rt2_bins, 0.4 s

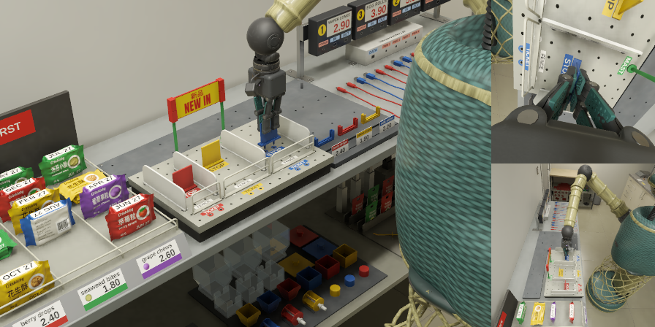R 614 16 75, 0 0 -100, 100 -4 0, 3. Camera -571 1155 975, 64 -57 -52, -68 -73 -4

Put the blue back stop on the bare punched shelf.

0 128 128 126 128 128 128 255
